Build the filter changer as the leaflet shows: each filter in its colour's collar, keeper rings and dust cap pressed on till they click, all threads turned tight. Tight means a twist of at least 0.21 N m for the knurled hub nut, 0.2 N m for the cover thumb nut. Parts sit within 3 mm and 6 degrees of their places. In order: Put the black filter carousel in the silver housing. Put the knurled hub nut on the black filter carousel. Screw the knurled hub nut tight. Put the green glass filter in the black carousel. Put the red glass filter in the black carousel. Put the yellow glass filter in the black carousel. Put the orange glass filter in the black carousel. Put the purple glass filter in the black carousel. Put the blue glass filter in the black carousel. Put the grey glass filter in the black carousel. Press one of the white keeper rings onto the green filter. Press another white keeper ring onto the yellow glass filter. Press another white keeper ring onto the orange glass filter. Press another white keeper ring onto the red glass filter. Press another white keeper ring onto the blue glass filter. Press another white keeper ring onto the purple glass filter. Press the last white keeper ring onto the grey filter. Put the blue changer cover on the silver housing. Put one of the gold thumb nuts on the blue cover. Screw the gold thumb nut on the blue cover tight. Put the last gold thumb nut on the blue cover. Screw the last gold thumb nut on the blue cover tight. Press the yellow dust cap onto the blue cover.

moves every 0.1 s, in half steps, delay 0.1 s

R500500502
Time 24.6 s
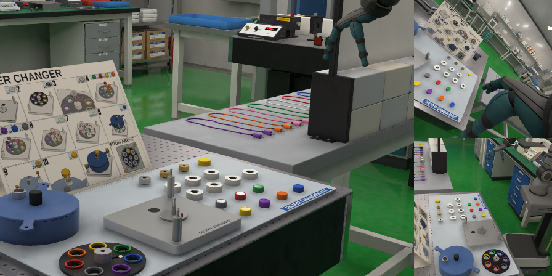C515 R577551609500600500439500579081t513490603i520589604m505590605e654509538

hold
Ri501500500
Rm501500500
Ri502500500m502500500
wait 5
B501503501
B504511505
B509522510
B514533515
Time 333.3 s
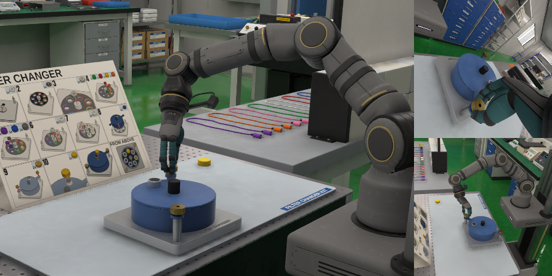C515 R488610598500600500465500406019t513522604i521554606m506554605e564537594

R500500502500636502500m499494498
R500500502500638502500
R501502504500634502500
R501502504500620500500
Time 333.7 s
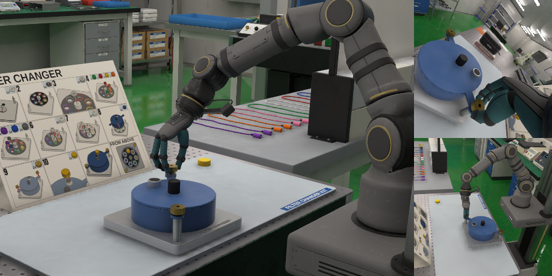C515 R488610598500600500409500459018t513522604i521553606m505554605e574524582

R501502504500606500500
R501502504500594500500
R502500502502586500500
R502502502500580500500
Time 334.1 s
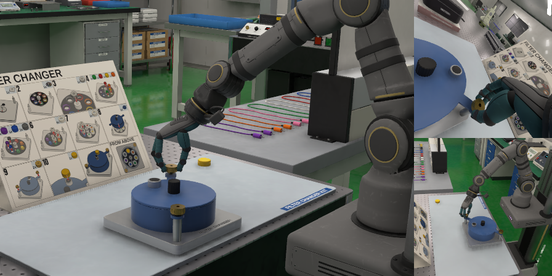C515 R488610598501600499402501521018t513523604i521554606m505554605e573519568

R500502502500574500500e475498428
R500502502500578500500
R500502502500588498500e462512430
R500500502503600496500
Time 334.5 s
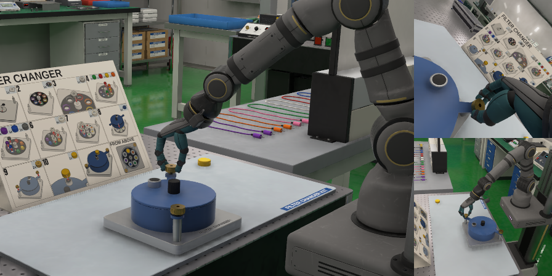C515 R488610598500600498422501562018t512523604i521553606m505554605e569519556

R501500504503614496500
R501500504505626497500
R501500504505634497500
R499500504503636496500
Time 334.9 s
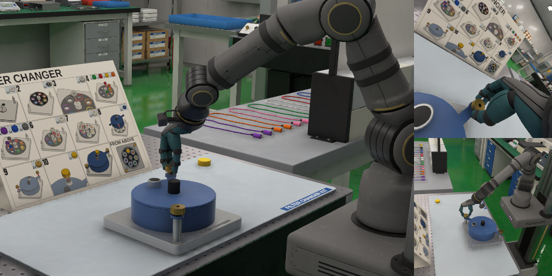C515 R488610598499600498478501597018t513523604i521553606m505554605e558525545

R499500504503638496500
R500500502500638498500
R502502502500636498500
R500502502500632498500
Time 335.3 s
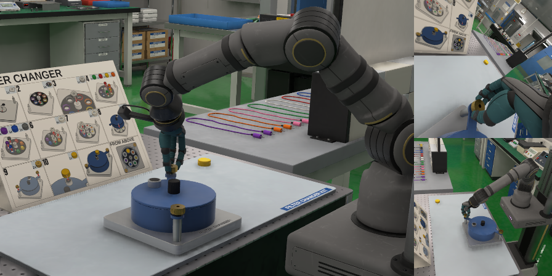C515 R488610599499600500555501583018t511522604i521552606m505554605e543540545

R500502502499600496500
hold
R502500500498520498500
Rt506517495
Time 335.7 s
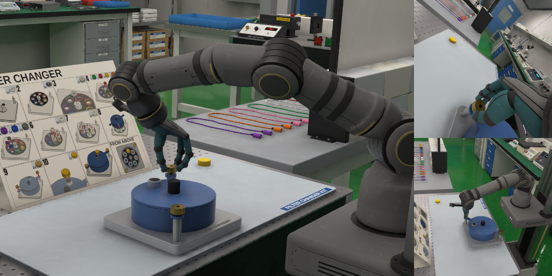C515 R488610599500600500590500543018t510522604i521552606m505554605e536549552

hold
Rt504515496i498492497m500495498
R500500502500494500500t501506499i499497499m500498499
R500500502500486500500t499500500i500501500m500501500
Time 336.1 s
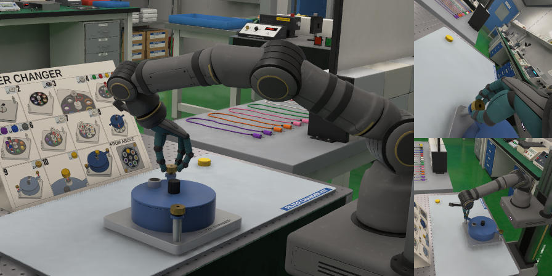C515 R488610598500600500591500542018t512522604i521553606m505554605e536549552

R500500502500452500500t499499500m500501500
R500500502500410500500t499498500i500501500m500502500
R500498502500376500500t499498500i500502500m500502500
R500498500500362500500t499495500i500505500m500505500
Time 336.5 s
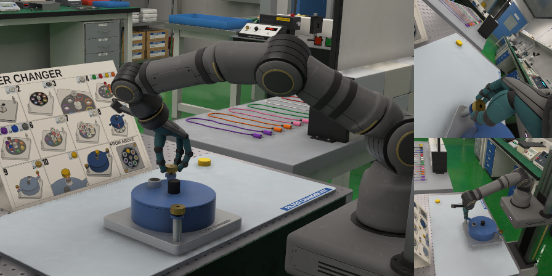C515 R488610599500600500572500569023t511520605i521554606m505556605e542541545

R502498500500358500500t500494500i500509500m500506500
R502500498500358500500t501496500i499507500
R502500498500358500500t502499500i499504499m501503500
R500500498500358500500
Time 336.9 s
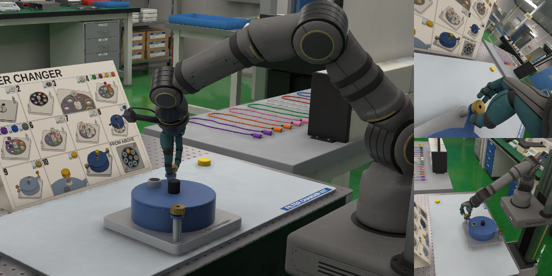C515 R488610599500600500498500600034t511515605i520562606m505562605e557526544

R500498498500372500500
R500498500500392502500
R502498502500408502500
R501498504500416502500
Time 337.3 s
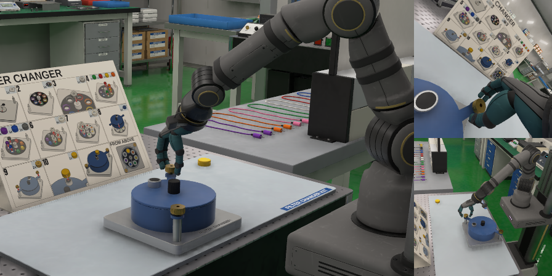C515 R488610598501600500432501573034t513516605i520563605m506563605e568519555

R501496504500422502500
R501494504500424502500e528498570
R499496504500426500500
R500498502498414500500
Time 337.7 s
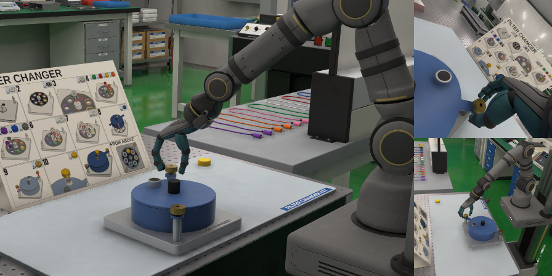C515 R488610598501600500406501535034t513516605i520563605m506563605e573518566

R498498502498394502500
R498496502496374501500
R497492504495362503500
R497494504496360501500
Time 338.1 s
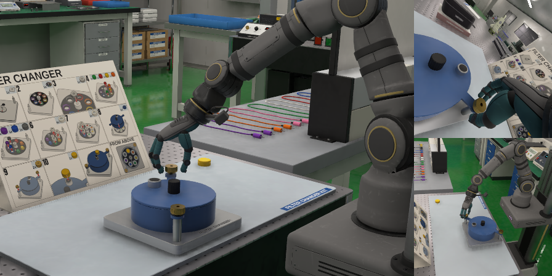C515 R488610598501600501404502473034t513516605i520563605m506563605e573524582

R499496504496358501500
R502498502498358500500
R502500502498358500500
R502500502498358498500
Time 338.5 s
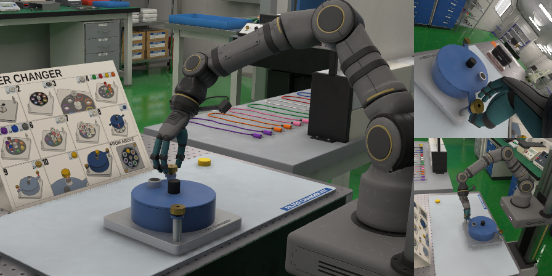C515 R488609598500600501455500411034t513516605i520563605m506563605e563538595

R502500502498360498500
R502500502498382498500t500506500i500496500m500495500
R502500502500420498500
R504498503500460498500t500506500i500496500m500495500
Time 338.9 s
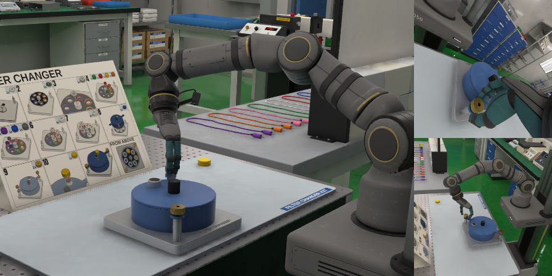C515 R488609598499600500530500405030t513518605i520561605m506561605e548554593

R504498501500484498500t500505500i500496500m500494500
Rt500505500i500496500m500495500
Rt500502500i500496500m500499500
Rt500500499i500498500
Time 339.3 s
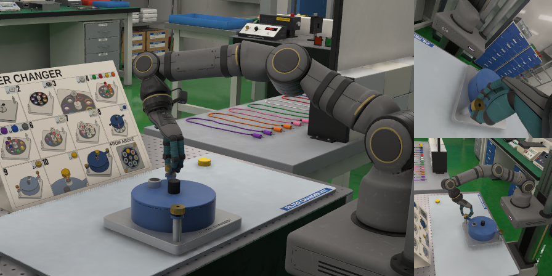C515 R488609598500600500542500409021t513522605i520557605m506556606e547555592

Rt500507498m500496498
R500500502500524500500t501513496i499496498m499493497
R500500502500566500500t501514497i499496499
R502498502500604500500i499496499e576420518
R502498500500626500500t501512497i500495499m500493498
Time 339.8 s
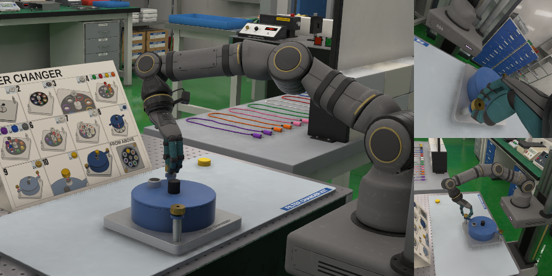C515 R488610598500600500522500402019t513524604i520557605m505555605e552549595

R502498500500632500500t501513496i500494498
R502498500500634502500t502515495i499493498m500492497
R502498500500634502500t502517495m500492497
R500500500500634502500
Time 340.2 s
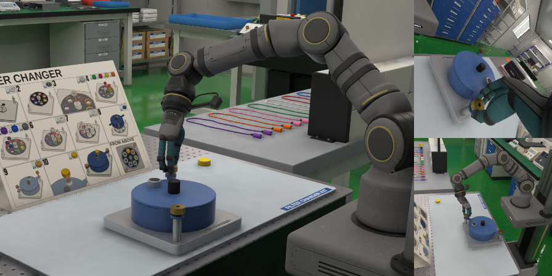C515 R488609598500600500448500415019t512523604i520556605m505555605e567533591

R500500500500632500500
R500500500500632500500
R500498500500622500500
R500498500502606502500
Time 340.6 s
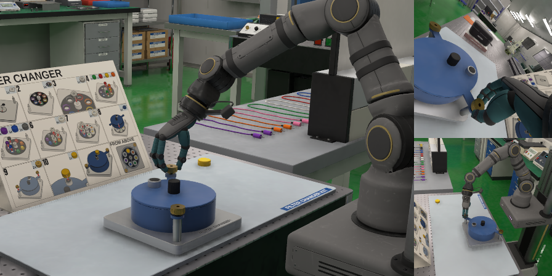C515 R488610598501600500403501476019t512524604i520556605m506555605e574522578

R500500500502590502500
R500500500502580500500
R498500500500574500500
R498500500500572500500e477498429
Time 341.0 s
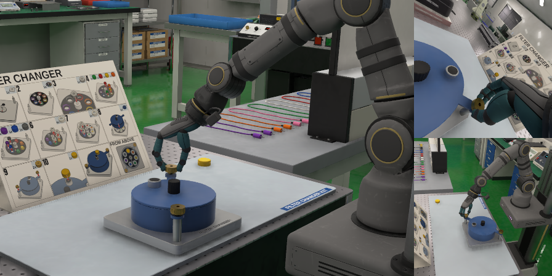C515 R488610598501600500405501530019t513524604i520556605m506555605e572518565

R498500500500572500500
R498500500500584500500
R498500502500604498500
R498498502502622498500
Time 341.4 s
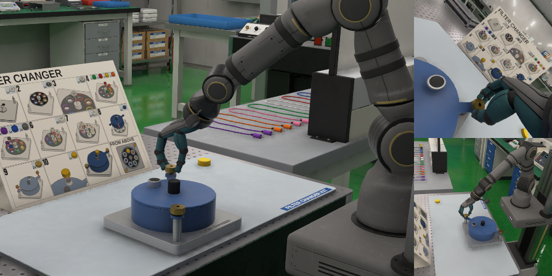C515 R488610598500600498428502569019t512524604i520556605m506555605e567520553

R498498502504630499500
R497498504504632499500
R497500504504634499500
R497500504502634498500
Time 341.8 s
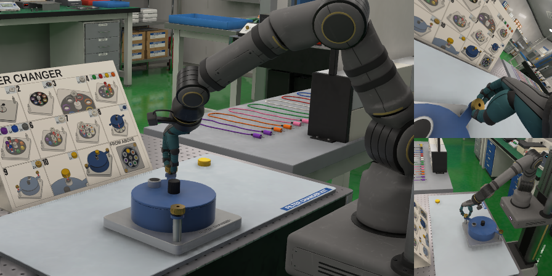C515 R488610598499600499495501600019t512523605i519555605m506555605e554529542

R499500504500634498500
R500500502498632498500
R500500502498632498500
R500500502498610498500t505518494
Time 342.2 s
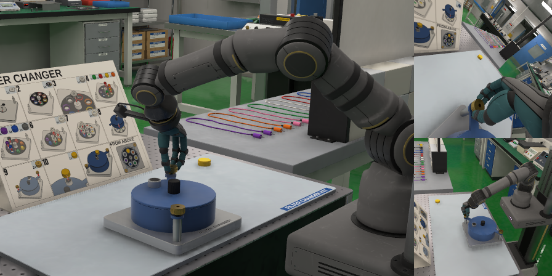C515 R488610598499600500567501574019t511523605i519555605m506555605e540544545

R500500502498568498500
R502500502498528498500
hold
hold
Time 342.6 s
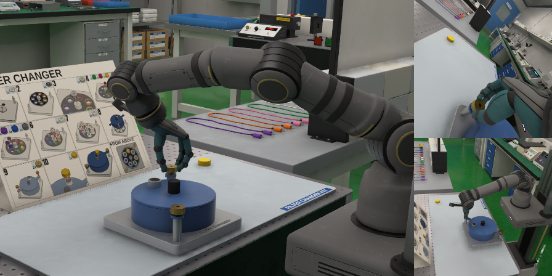C515 R488610598500600500590500543019t511524604i519556605m506555605e535550551

R502498502498494498500t504513497i500495499m499494498
R502498502500482498500t501504499i500498499m500498499
R499500504500442500500t500499500i500501500m500501500
R499500504500402500500t500499500i500502500m501502500
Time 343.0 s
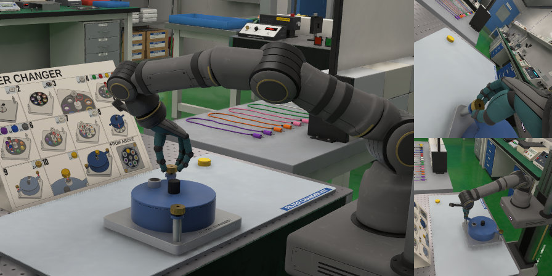C515 R488610598500600500588500547020t512523605i520556605m505555605e536548549

R500500502498370500500t500499500i500503500m500502500
R502498498500360498500t500498500i500503500m500502500
R502500498500358498500t499494499i500506500m500505500
R502500498500358500500t499495499i500504500m500505500
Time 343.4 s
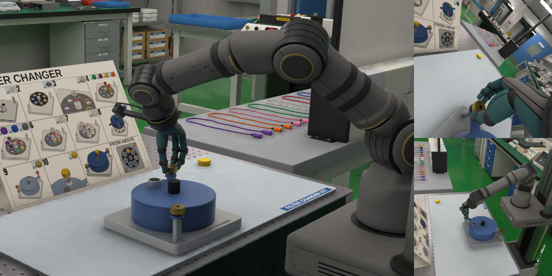C515 R488610599500600500535500594026t512519605i520559605m506558605e550533541

R500500498500356500500t500496500
R500500498500360500500t501499500i500501501
R500500498500376500500
R500500500500396502500t501501500
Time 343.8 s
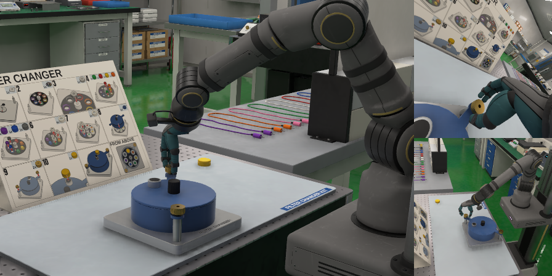C515 R488610598501600499455501589035t512515604i520563605m506562605e564521548

R500498500500410502500
R500496502500416502500
R501496504502420500500
R501496506502424500500e527500574
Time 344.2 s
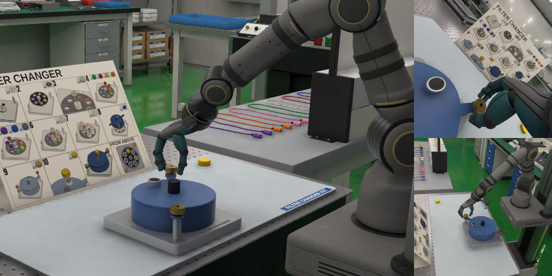C515 R488610598501600499415501553034t513516604i520563606m506562605e571519561

R499496504500424500500
R498498502498410500500
R496496501496388501500
R496496501496370501500e490542598
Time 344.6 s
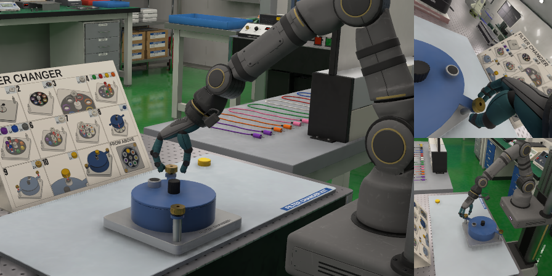C515 R489610598502600501400502508034t513516604i520563606m506562605e574520574

R495494503495360503500
R496494501495358503500
R498496502496358501500
R500498502498358500500
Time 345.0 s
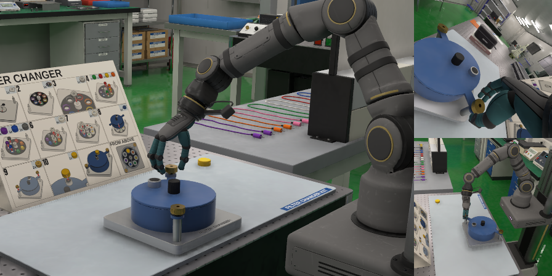C515 R488610598500600501425501434034t513516604i520563606m506562605e568531589

R502500502498358500500
R501500504498358500500
R501498504498360498500t500501500i500498500m500499500
R502498502498388498500t500505500i500494500m500495500
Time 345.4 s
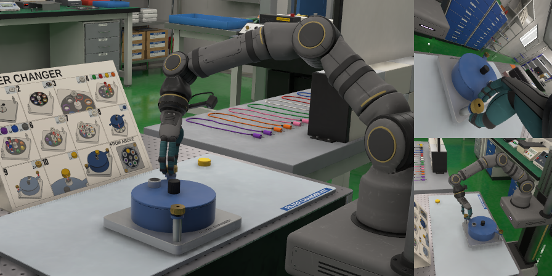C515 R488610598499600500499500400034t513516604i520563606m506562605e553548595

R502500500498426498500i500494500
Rt500505500i500493500m500495500
R502498500500488500500t500504500i500493500m500495500
Rt500504500i500498499m500495500
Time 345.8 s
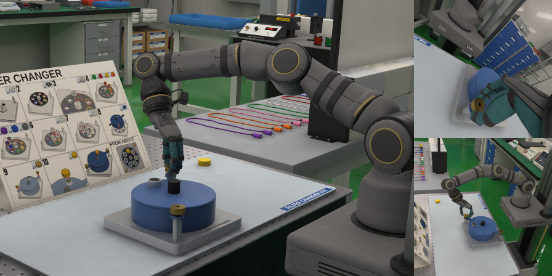C515 R488610598500600500540500408023t513521604i520557606m506557605e546555592

Rt500501500i500499499m500497500
R502500502t500504499i500494498m500498499
Rt501510497i499491498m500496497
Rm499495497
R502498502500530500500t501511497i498491498
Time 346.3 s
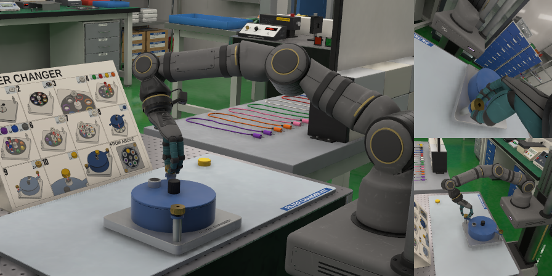C515 R488610598500600500541500409020t513523604i520555606m506555605e546555592

R502498502500572500500t501513496i498490497m500494498
R502498502500610500500t502515496m500494498
R502498502500628500500i499489497
R502498502500634500500
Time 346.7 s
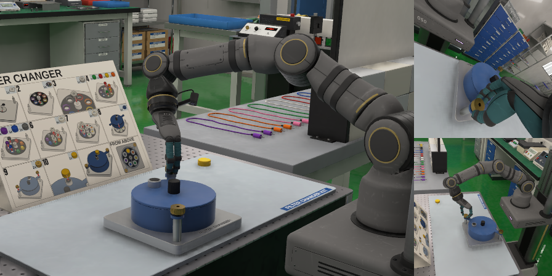C515 R488610598500600500501500400019t512523604i520555606m505554604e557544595

R502498502500634502500
R502498500500634502500
R502500500500634502500
R502500500500634502500
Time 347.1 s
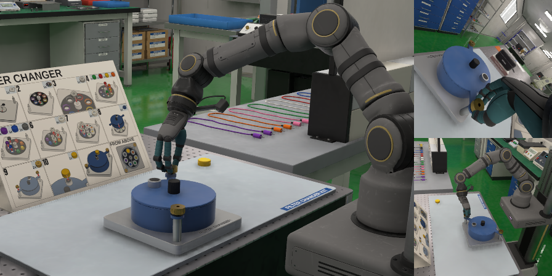C515 R488610598500600500430501429018t511523604i521554606m505554604e570529588

R502500500500634502500t505516495i497491497
R502500500500622500500
R502500500500604500500
R500500500500588500500
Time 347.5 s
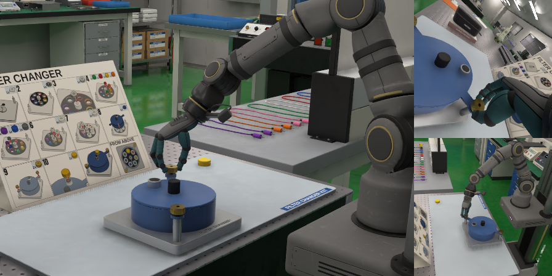C515 R488610599501600500400501496018t512523604i520554606m505554604e574520574

R500500500500580502500
R498500498500576502500
R498500498500574500500
R498500498500574500500e469504425
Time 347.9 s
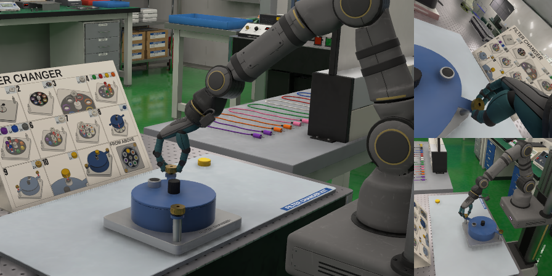C515 R488610599500600499409501542018t512523604i520555606m505554604e571519561

R498500500500586498500
R498500502502604498500
R498498502502620498500
R498498502504628499500
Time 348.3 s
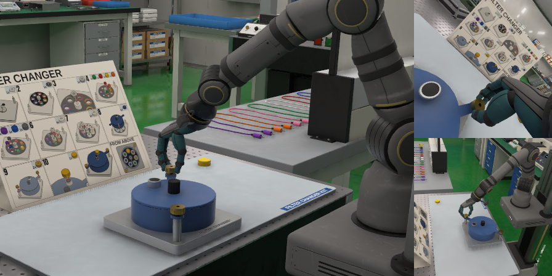C515 R488610598501600498443502582018t512523604i520554606m505554604e563522548

R498498502504632499500
R498498502504634499500
R498498502502634498500
R498498502500634498500
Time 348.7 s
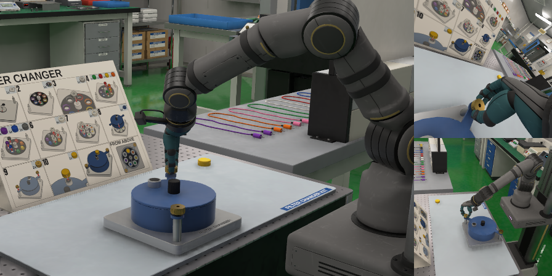C515 R488610598500600500517500599019t512523604i520554605m505554604e549533540

R500500502500632500500
R500500502500632500500
R500500502500606498500
R500500502498564498500
